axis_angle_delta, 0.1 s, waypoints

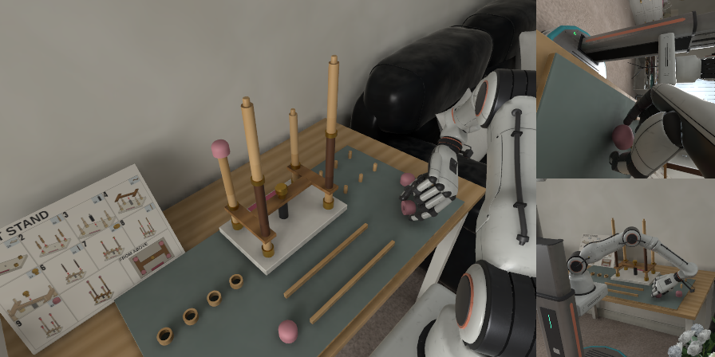R 381 -378 39, 43 53 -73, -78 62 -1, 37, tips 21 26 176, 21 107 178, 9 62 105, -14 57 94, -31 56 84. Base. Camera 84 351 781, 62 -45 -65, -65 -76 -9

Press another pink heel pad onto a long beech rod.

position: 0.0 0.0 0.0; rotation: -0.95 -0.07 -0.29 0.3; gripper: 3.7; thumb: 0.0 0.0 0.0; index: 0.0 0.0 0.0; middle: 0.0 0.0 0.0; ring: 0.0 0.0 0.0; little: 0.1 0.0 0.0
base: 0.1 0.0 0.0
